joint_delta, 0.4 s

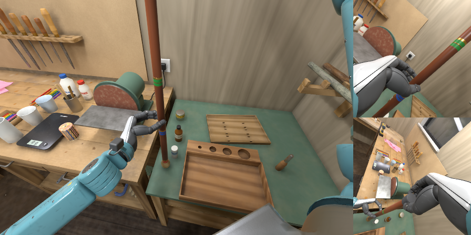R joints 133 26 -70 78 96 -101 37, 443 -110 657, 1 0 -100, 93 36 1, 24, tips 15 27 124, 21 65 125, 4 65 126. L joints 41 23 -65 117 -12 -38 140, 447 -102 315, 14 -99 -9, -99 -14 1, 18, tips 15 -29 124, 23 -61 125, 3 -62 125. Torso joints 378. Base. Head -22 44. Camera 122 -31 638, 67 -27 -69, -38 -93 0

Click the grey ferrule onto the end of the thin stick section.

R499500500501500500501514t500493500i500508500m500509500 L498500501499495503500485t501462482i497524488m501513494 B500500500
